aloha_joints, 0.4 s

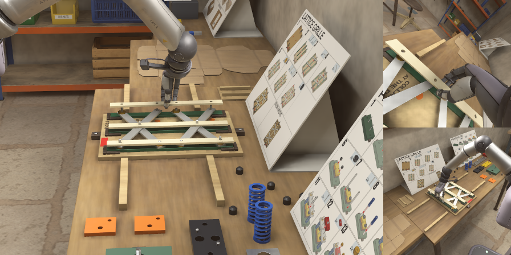R joints 125 10 8 87 38 -43 -106, 511 -66 52, -12 3 -99, 25 97 0, 17, tips 13 24 105, 19 53 106, 3 54 105, -10 54 102. Torso joints 727. Base. Camera 70 -1491 628, 31 86 -40, 94 -33 1
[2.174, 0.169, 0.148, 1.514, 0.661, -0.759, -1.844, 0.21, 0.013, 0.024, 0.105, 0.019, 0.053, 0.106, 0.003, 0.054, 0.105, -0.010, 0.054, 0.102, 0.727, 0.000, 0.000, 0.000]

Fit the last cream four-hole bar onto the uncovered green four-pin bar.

[2.160, 0.172, 0.150, 1.507, 0.660, -0.754, -1.849, 0.02, 0.013, 0.045, 0.097, 0.017, 0.042, 0.102, 0.004, 0.049, 0.103, -0.011, 0.051, 0.101, 0.727, 0.000, 0.000, 0.000]
